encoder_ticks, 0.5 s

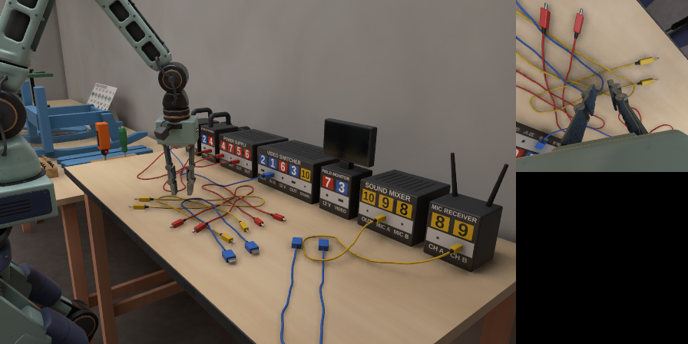R joints 7 19 -15 126 15 35 -85, 398 -117 56, 4 5 -100, -78 62 0, 28. Torso joints 315. Base. Camera -68 -1044 415, 58 76 -30, 79 -61 0
2126,2267,1875,3480,2222,2449,1078,28,315,0,0,2048

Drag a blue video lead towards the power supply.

2148,2318,1900,3489,2253,2391,1049,16,315,0,0,2048
